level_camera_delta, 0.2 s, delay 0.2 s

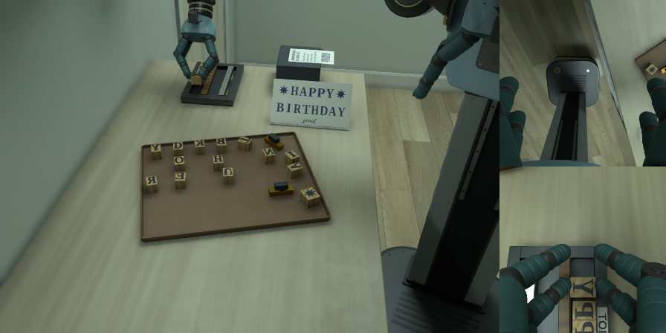R -130 562 1096, -8 79 -61, -99 -1 12, 20, tips 19 -18 131, 19 18 131, -19 19 131, -19 -19 131. L 285 303 535, 0 100 0, -88 0 47, 112, tips 19 66 131, 19 -66 131, -19 -66 131, -19 66 131. Base. Camera 629, 0 61 79, 100 -1 0

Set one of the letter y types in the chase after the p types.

R500517506500500500501t500500501i500501500m500491497r500509498 L500500500500500500500 B500500500
